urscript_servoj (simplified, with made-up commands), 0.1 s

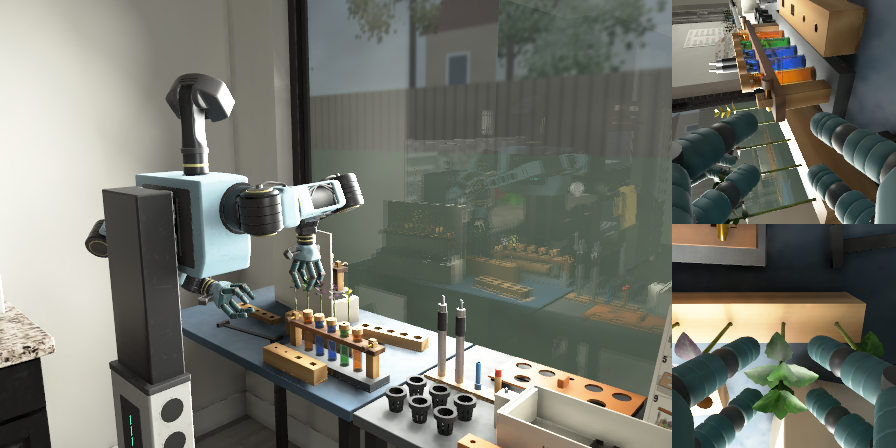R joints 95 2 -112 79 99 -70 -19, 452 49 183, 0 0 -100, -5 100 0, 27, tips 18 -22 131, 19 22 131, -19 22 131, -19 -21 131. L joints -40 55 -8 114 -43 43 58, 289 151 130, 30 -92 -25, 1 26 -97, 30, tips 19 23 131, 19 -23 131, -19 -23 131, -19 23 131. Torso joints 804. Base. Camera -636 -1184 673, 69 70 -18, 71 -71 -2
right: servoj([1.6536, 0.0384, -1.9500, 1.3790, 1.7293, -1.2199, -0.3284])
right: rq_move(193)
right: set_thumb([0.018, -0.022, 0.131])
right: set_index([0.019, 0.022, 0.131])
right: set_middle([-0.019, 0.022, 0.131])
right: set_ring([-0.019, -0.021, 0.131])
left: servoj([-0.6985, 0.9603, -0.1445, 1.9957, -0.7480, 0.7538, 1.0081])
left: rq_move(186)
left: set_thumb([0.019, 0.023, 0.131])
left: set_index([0.019, -0.023, 0.131])
left: set_middle([-0.019, -0.023, 0.131])
left: set_ring([-0.019, 0.023, 0.131])
set_torso([0.804])
set_base([0.000, 0.000, 0.0000])

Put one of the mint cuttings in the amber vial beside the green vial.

right: servoj([1.6529, 0.0388, -1.9508, 1.3792, 1.7280, -1.2184, -0.3277])
right: rq_move(214)
right: set_thumb([0.018, -0.017, 0.131])
right: set_index([0.019, 0.017, 0.131])
right: set_middle([-0.019, 0.018, 0.132])
right: set_ring([-0.019, -0.016, 0.131])
left: set_middle([-0.019, -0.024, 0.131])
